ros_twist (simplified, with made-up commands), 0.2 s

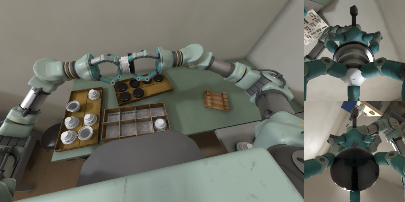R 460 -12 330, 0 100 0, -100 0 0, 68, tips 0 -41 146, 36 20 145, -37 23 146. L 460 30 332, 1 -100 0, 100 1 0, 22, tips 0 18 129, 17 -10 129, -16 -10 129. Base. Camera 98 -14 591, 57 -11 -81, -19 -98 0

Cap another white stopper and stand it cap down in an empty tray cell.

right_twist: {linear: {x: 0.001, y: -0.017, z: 0.000}, angular: {x: 0.00, y: 0.00, z: 0.00}}
right_gripper: {position: 0.053}
right_thumb: {thumb_x: 0.000, thumb_y: 0.000, thumb_z: 0.000}
right_index: {index_x: 0.000, index_y: 0.000, index_z: 0.000}
right_middle: {middle_x: 0.000, middle_y: 0.000, middle_z: 0.000}
left_twist: {linear: {x: 0.003, y: 0.020, z: 0.000}, angular: {x: 0.00, y: 0.00, z: 0.00}}
left_gripper: {position: 0.008}
left_thumb: {thumb_x: 0.000, thumb_y: 0.000, thumb_z: 0.000}
left_index: {index_x: 0.000, index_y: 0.000, index_z: 0.000}
left_middle: {middle_x: 0.000, middle_y: 0.000, middle_z: 0.000}
cmd_vel: {linear: {x: 0.000, y: 0.000}, angular: {z: 0.00}}
